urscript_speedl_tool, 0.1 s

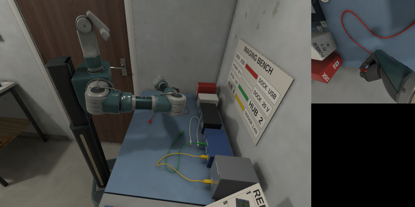R 163 612 996, 73 17 66, -9 98 -15, 0, tips 8 34 124, 17 52 126, 7 44 67, -10 42 60, -22 40 54. Base. Camera 1509, -1 59 81, 100 1 0

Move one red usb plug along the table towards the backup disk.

speedl(in_tool([-0.053, 0.014, -0.025, -0.45, -0.52, -0.52]), a=5)
rq_move(255)
set_thumb([0.000, 0.000, 0.000])
set_index([0.000, 0.000, 0.000])
set_middle([0.000, 0.000, 0.000])
set_ring([0.000, 0.000, 0.000])
set_little([0.000, 0.000, 0.000])
set_base([0.000, 0.000, 0.00])
